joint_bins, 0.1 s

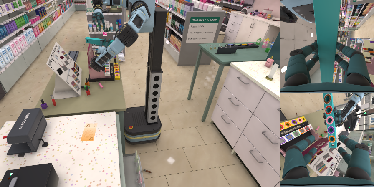R joints 86 53 -83 129 105 -46 1, 361 19 1288, 0 77 -64, 34 60 72, 60, tips 19 -38 131, 19 37 131, -19 38 131, -19 -38 131. L joints 61 65 -107 92 5 94 44, 307 178 1203, -36 -87 33, -8 -32 -94, 35, tips 18 25 130, 19 -26 131, -19 -26 131, -19 25 131. Torso joints 927. Base. Camera 286 1383 1610, -15 -80 -58, -99 17 3

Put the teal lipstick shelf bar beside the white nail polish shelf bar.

128 128 128 128 128 128 128 136 128 128 128 128 128 128 128 128 128 128 128 128 126 126 124 134 140 124 126 46 128 128 128 128 128 128 128 128 128 128 128 128 128 128 128 128
